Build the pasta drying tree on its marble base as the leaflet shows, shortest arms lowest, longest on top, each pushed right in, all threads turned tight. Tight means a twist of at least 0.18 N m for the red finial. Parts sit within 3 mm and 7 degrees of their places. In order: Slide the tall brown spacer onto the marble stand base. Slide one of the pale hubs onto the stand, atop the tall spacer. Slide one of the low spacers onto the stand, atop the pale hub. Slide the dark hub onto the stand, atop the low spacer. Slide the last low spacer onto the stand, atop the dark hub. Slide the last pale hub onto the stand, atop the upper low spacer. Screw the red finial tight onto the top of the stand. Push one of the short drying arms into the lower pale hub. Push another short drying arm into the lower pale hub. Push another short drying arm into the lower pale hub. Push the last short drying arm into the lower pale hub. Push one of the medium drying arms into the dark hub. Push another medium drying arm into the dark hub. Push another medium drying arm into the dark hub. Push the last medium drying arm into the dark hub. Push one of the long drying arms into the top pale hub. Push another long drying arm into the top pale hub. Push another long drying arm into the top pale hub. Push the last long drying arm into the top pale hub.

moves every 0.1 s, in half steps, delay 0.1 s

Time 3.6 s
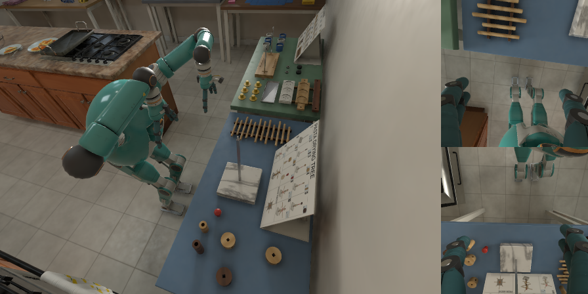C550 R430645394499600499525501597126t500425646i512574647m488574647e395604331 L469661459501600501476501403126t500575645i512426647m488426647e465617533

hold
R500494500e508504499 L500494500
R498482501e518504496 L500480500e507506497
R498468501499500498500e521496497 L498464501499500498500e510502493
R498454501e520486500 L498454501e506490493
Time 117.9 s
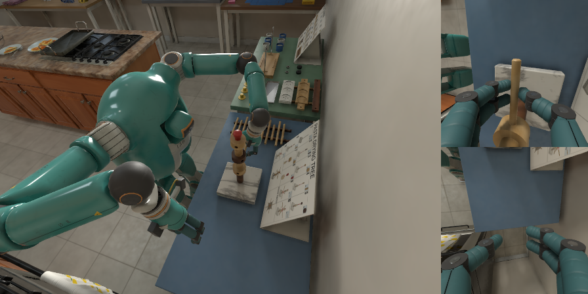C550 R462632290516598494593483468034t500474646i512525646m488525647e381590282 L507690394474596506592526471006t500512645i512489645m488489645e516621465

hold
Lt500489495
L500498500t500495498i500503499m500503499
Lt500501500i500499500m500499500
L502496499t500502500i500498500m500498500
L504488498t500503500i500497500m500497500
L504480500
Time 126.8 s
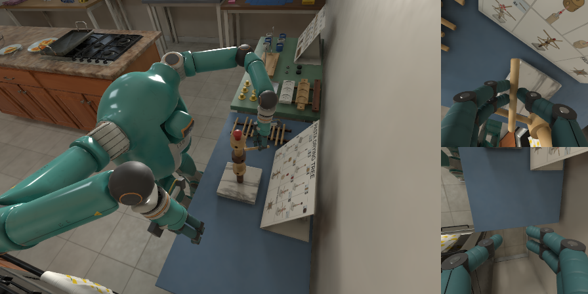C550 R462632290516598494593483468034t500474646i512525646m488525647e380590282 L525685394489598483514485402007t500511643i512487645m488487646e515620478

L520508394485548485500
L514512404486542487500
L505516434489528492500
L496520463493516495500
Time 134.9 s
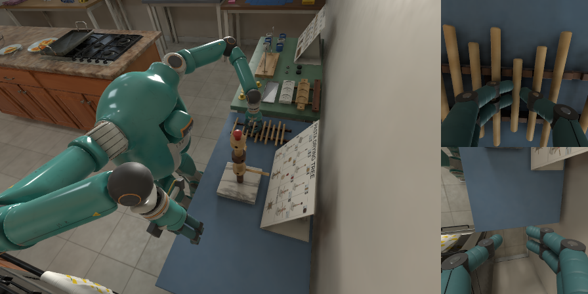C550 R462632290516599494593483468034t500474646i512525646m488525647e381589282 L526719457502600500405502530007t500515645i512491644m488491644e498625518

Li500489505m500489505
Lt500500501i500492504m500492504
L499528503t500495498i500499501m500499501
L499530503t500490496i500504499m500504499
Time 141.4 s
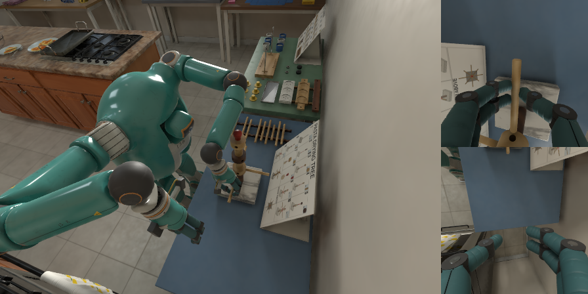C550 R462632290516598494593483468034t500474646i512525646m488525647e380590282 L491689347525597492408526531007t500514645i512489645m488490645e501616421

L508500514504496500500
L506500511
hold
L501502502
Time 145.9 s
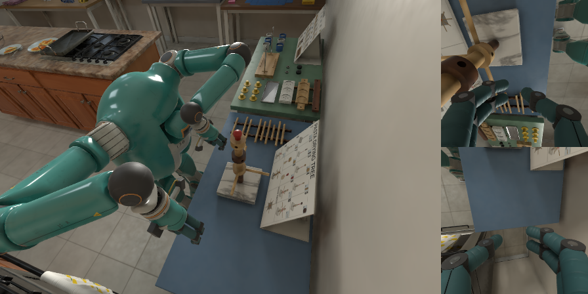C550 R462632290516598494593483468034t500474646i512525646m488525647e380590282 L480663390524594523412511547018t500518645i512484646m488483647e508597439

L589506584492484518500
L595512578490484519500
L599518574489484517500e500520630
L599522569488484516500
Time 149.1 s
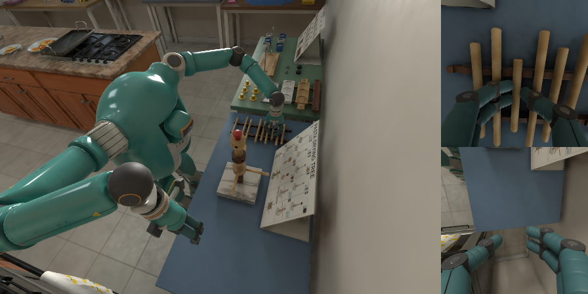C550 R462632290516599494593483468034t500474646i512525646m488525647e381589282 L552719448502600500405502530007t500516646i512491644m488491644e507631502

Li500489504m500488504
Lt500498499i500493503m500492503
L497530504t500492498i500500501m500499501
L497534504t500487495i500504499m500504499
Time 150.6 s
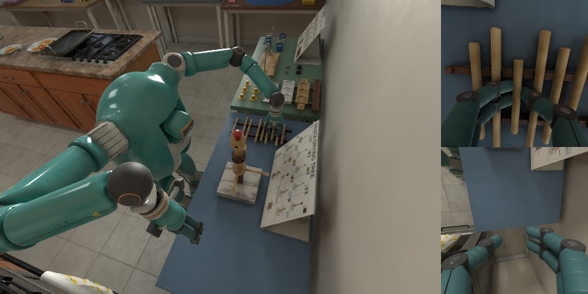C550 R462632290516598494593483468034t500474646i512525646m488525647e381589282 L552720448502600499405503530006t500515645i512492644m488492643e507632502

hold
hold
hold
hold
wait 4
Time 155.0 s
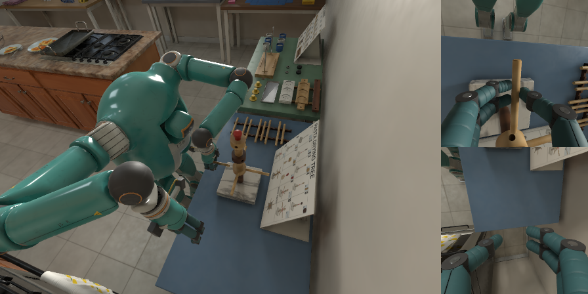C550 R462632290516598494593483468034t500474646i512525646m488525647e380590282 L473689383508597525531474592007t500514645i512490645m488490645e507619432

L511504492499496498500
L512502493
hold
hold
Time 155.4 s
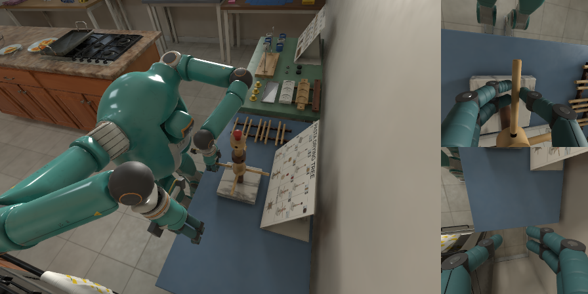C550 R462632290516598494593483468034t500474646i512525646m488525647e380590282 L475690381508597524528474592007t500514645i512490645m488490645e507620432

hold
L502500499
L504500500
L506500499
L506500499
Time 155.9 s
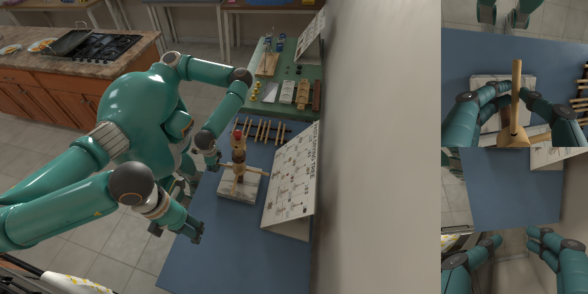C550 R462632290516598494593483468034t500474646i512525646m488525647e380590282 L475690381508597524528474592007t500514645i512490645m488490645e507620432

L505500497
L504500498t500489496i500510496m500510496
L504500500
L506500499
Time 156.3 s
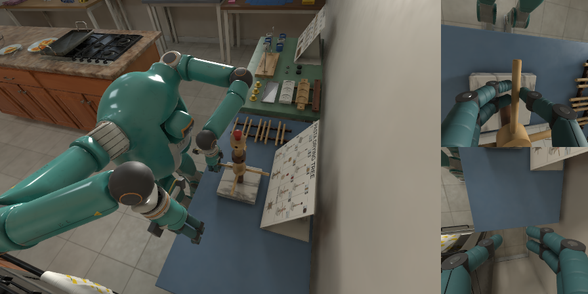C550 R462632290516598494593483468034t500474646i512525646m488525647e380590282 L477690381508597524528474592007t500514645i512490645m488490645e507619432

L508500498501502497500
L510502497
L511502499499502498500
L511502499499502498500
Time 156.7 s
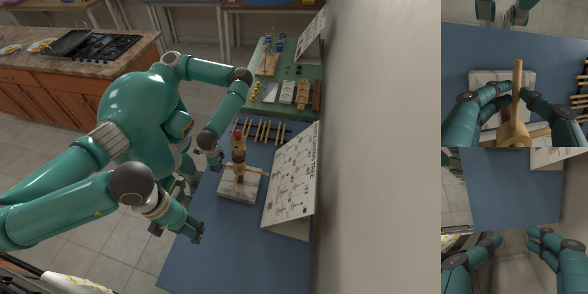C550 R462632290516598494593483468034t500474646i512525646m488525647e380590282 L479690380510596524529474592007t500514646i512490645m488490645e508619432

L511500499
L510500497
L508500498
L500500500
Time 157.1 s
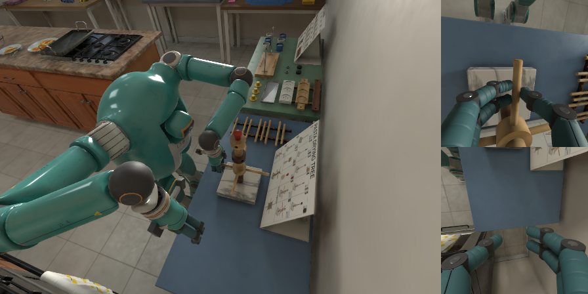C550 R462632290516598494593483468034t500474646i512525646m488525647e381590282 L481690380511596524530474592007t500514646i512490645m488490645e508619433

hold
hold
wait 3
Lt500489496i500508497m500509496
Lt500495498i500504498m500504498
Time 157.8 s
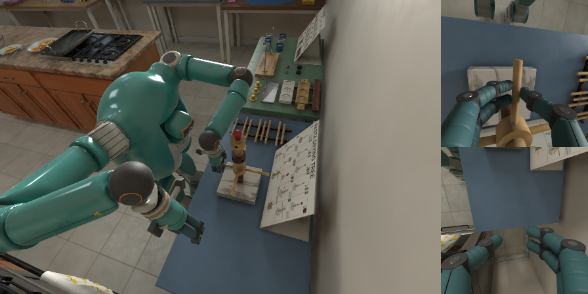C550 R462632290516598494593483468034t500474646i512525646m488525647e380590282 L481690380511596524530474592007t500514646i512490645m488490645e508619433

L500498500t500501500i500499500m500499500
Lt500502500i500498500m500498500
L499496498t500503500i500497500m500497500
L498490496
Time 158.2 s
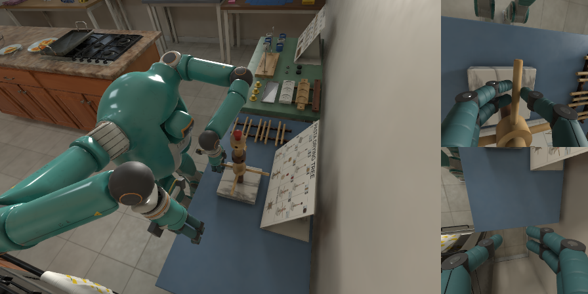C550 R462632290516598494593483468034t500474646i512525646m488525647e381590282 L481690380511596524530474592010t500516646i512489645m488489645e508619433

L497480495
L499466494i500498501m500498501
L498452496497496499500i500497501m500497501
L500428516495486498500i500497501m500497501
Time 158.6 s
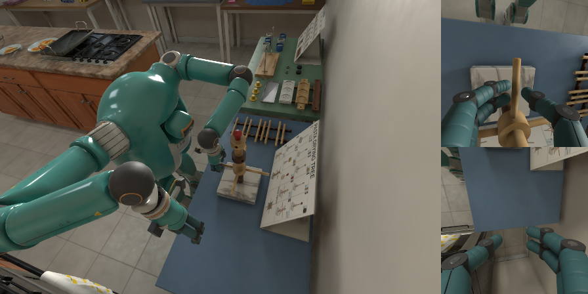C550 R462632290516598494593483468034t500474646i512525646m488525647e381590282 L480685379511596524530474592014t500518646i512487645m488487645e507616432

L505408538493474495500i500497501
L510400556489466497500m500498501
L515402569487460498500
L521412582487454500500
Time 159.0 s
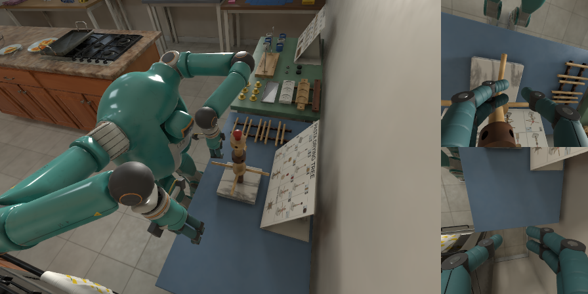C550 R462632290516598494593483468034t500474646i512525646m488525647e380590282 L481667386509598519513480597017t500518646i512484646m488484646e511606442

L526422590488452502500
L535444602488452507500e502472647
L543468609488450511500e491488660
L546498611490450515500e478510662
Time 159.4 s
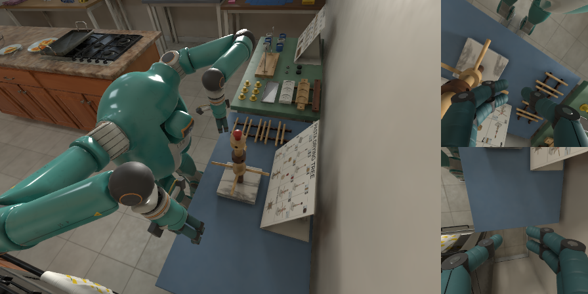C550 R462632290516598494593483468034t500474646i512525646m488525647e380590282 L486650405503599510479490597018t500518646i512483646m488483646e513597469

L545528608492454515500e467528650
L541550601497456515500e457530630
L535568595501456515500
L526582586507458512500
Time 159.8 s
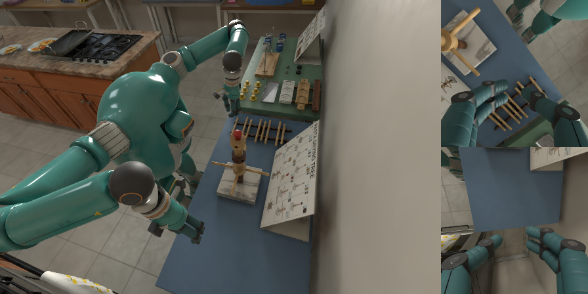C550 R462632290516598494593483468034t500474646i512525646m488525647e380590282 L496655428489599502447493584018t500518646i512483646m488483647e506601502

L521590577509460509500
L516596571511460508500
L513600566510460506500
L509604563512462505500
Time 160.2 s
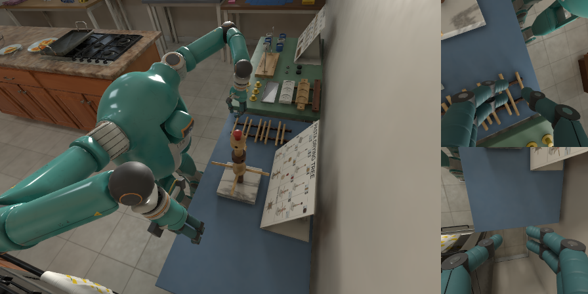C550 R462632290516598494593483468034t500474646i512525646m488525647e380590282 L501677447480598503422482560018t500518646i512483646m488483647e496610520

L505604561514464504500e485528519
L503602553515466503500e492528511
L500594543512472501500
L496574530509482500500
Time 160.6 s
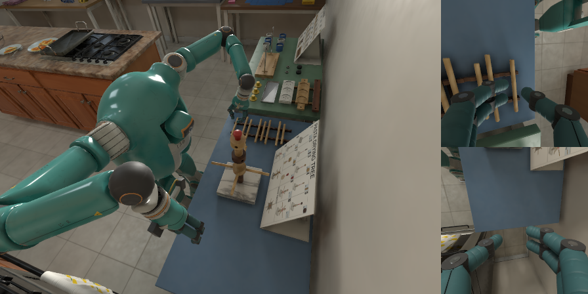C550 R462632290516599494593483468034t500474646i512525646m488525647e380590282 L502697459475597506411475538018t500518646i512483646m488483647e494615523

L492552515504492500500
L496524505
hold
hold
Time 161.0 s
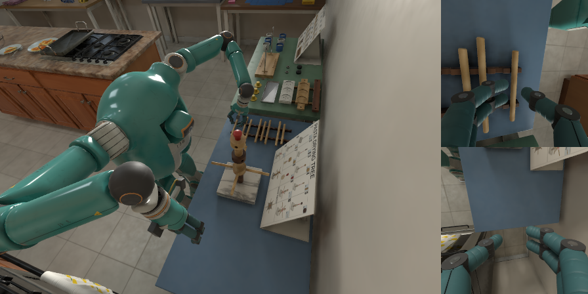C550 R462632290516598494593483468034t500474646i512525646m488525647e380589282 L501709463475596508408474530018t500518646i512483646m488483647e494620523

L500500500
L501502502
L499518507
L495534512
L493542513
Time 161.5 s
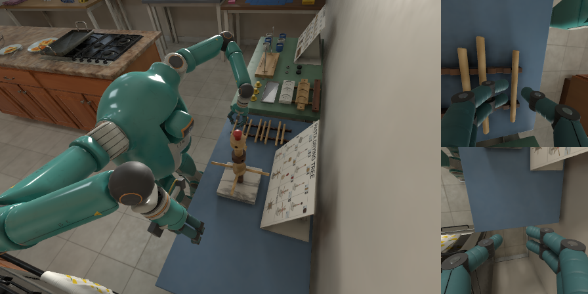C550 R462632290516598494593483468034t500474646i512525646m488525647e380589282 L501710464475597508408474530018t500518646i512483646m488483647e494621524

L491542509
L494532506
L495522503
hold
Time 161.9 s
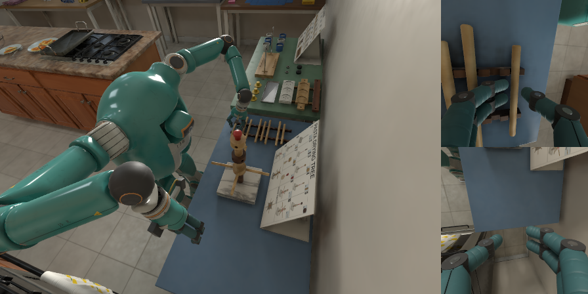C550 R462632290516598494593483468034t500474646i512525646m488525647e380589282 L499719466475596508408474530018t500518646i512483646m488483647e493625524

L498504501
hold
hold
Lt500495499i500504500m500504500
Lt500494499m500505500
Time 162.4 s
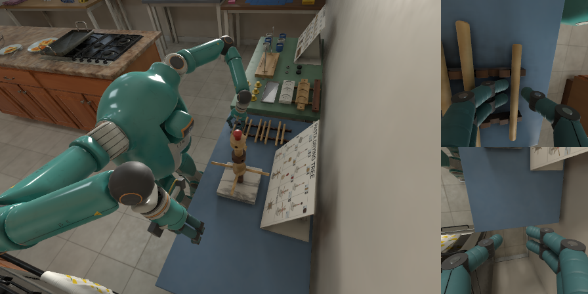C550 R462632290516598494593483468034t500474646i512525646m488525647e380589282 L499720466475597508408474530018t500518646i512483646m488483647e493626524

Lt500494500i500505500m500505500
Lt500495500i500505500m500505500
Lt500499500i500501500m500501500
Lt500496498i500503499m500503499
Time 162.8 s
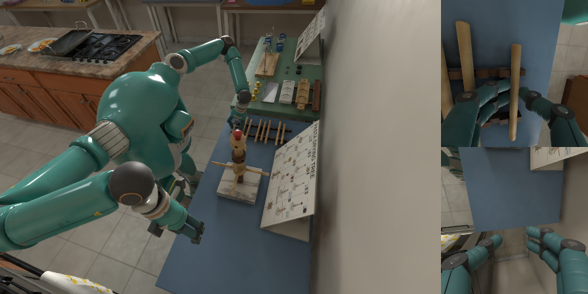C550 R462632290516598494593483468034t500474646i512525646m488525647e380589282 L499720466475597508408474530009t500513646i512487647m488487647e493626524

Lt500492496i500506497m500506497
Lt500489495i500508496m500508496
hold
Li500508497m500508497
hold
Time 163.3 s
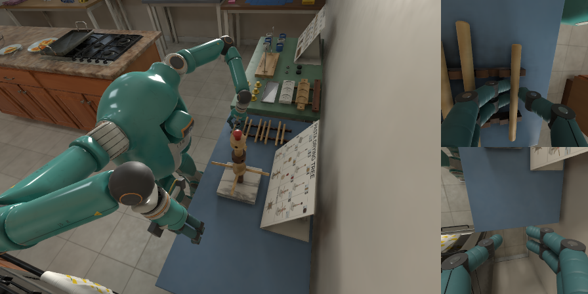C550 R462632290516598494593483468034t500474646i512525646m488525647e380589282 L499720466475597508408474530007t500512645i512488646m488488646e493626524

hold
L504478495500496500500
L509458486501488497500
L519448463503468494500
L525448441504448491500
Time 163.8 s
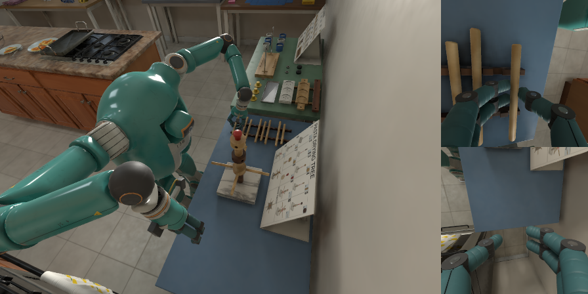C550 R462632290516598494593483468034t500474646i512525646m488525647e380589282 L500714464476597507406475523007t500512645i512488646m488488646e493624524

L529448432506436490500e526486472
L529452432504432491500
L529452432504432491500
L528448435505434493500
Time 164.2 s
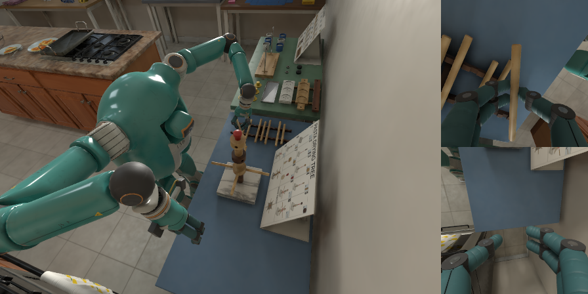C550 R462632290516599494593483468034t500474646i512525646m488525647e381590282 L507703449482598500404482477007t500512645i512488646m488488646e498621519

L530446438507434492500
L531444440507432492500
L529442441507432492500
L530438443507432492500e526474452
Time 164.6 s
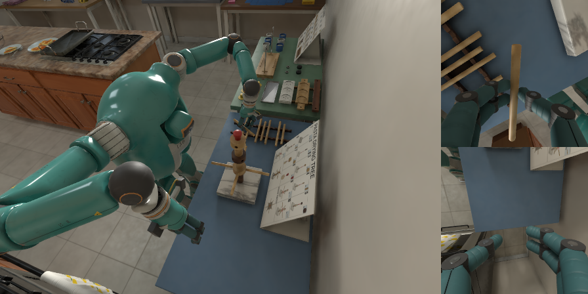C550 R462632290516598494593483468034t500474646i512525646m488525647e381590282 L513691435489599497427490433007t500512645i512488646m488488646e504619511

L531438440505434493500
L533440435505432493500
L533444430506432494500
L535446422504432495500
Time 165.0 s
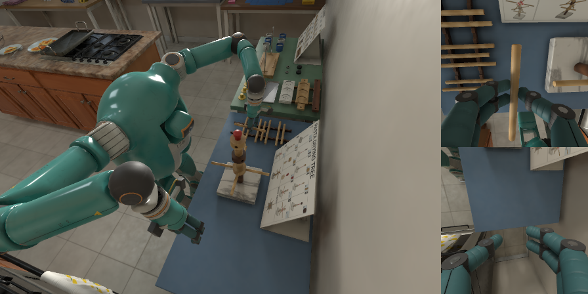C550 R462632290516598494593483468034t500474646i512525646m488525647e381590282 L520678422496600498468497405007t500512645i512488646m488488646e509614499

L536454415503432496500
L535458409503432496500
L533466405504436498500
L529474407502442499500
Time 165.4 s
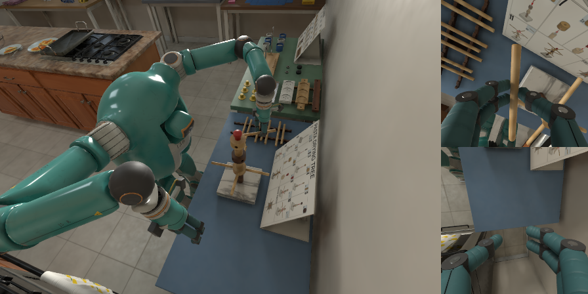C550 R462632290516599494593483468034t500474646i512525646m488525647e381590282 L528668403499600500518500402007t500512645i512488646m488488646e514610481

L517492427499456498500
L503504455499474498500
L498508480
L500502496499498498500
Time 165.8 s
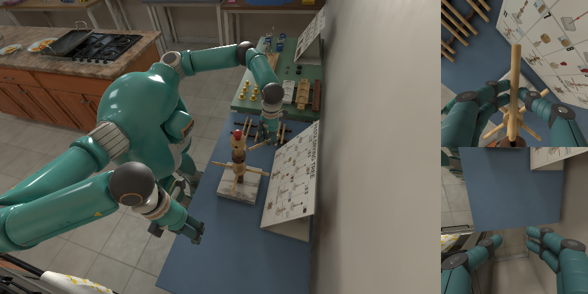C550 R462632290516599494593483468034t500474646i512525646m488525647e381590282 L530666389500600500544500410007t500512645i512488646m488488646e515610463

hold
L500500500500500500500
hold
L498502501
L492502498
L487504493
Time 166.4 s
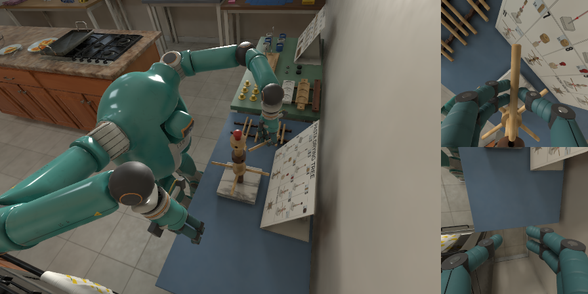C550 R462632290516598494593483468034t500474646i512525646m488525647e381590282 L530667389500600500545500411007t500512645i512488646m488488646e515610464

L485502492
L487502493
hold
L497500499
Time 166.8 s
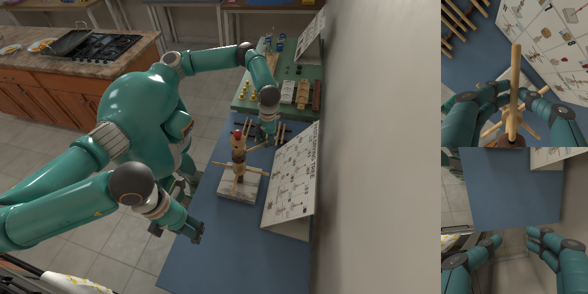C550 R462632290516598494593483468034t500474646i512525646m488525647e381590282 L527667388500600500545500411007t500512645i512488646m488488646e515610463

hold
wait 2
L499500498
L496500497
L494500497501500497500
